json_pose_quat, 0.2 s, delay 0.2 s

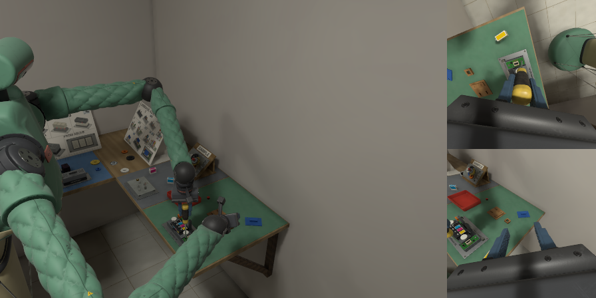R 774 -294 258, 62 63 -47, 79 -50 35, 52. L 636 -129 193, 0 1 -100, -95 32 0, 29. Base. Camera 285 -1253 1177, 37 79 -49, 92 -40 4
{"right": {"position": [0.774, -0.294, 0.258], "rotation": [0.098, -0.706, -0.488, -0.504], "gripper": 0.052}, "left": {"position": [0.636, -0.129, 0.193], "rotation": [0.004, -0.585, 0.811, 0.003], "gripper": 0.029}, "base": [0.000, 0.000, 0.000]}

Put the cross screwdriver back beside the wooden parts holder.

{"right": {"position": [0.775, -0.294, 0.257]}, "left": {"position": [0.642, -0.132, 0.220], "rotation": [-0.001, -0.596, 0.803, -0.005], "gripper": 0.000}}
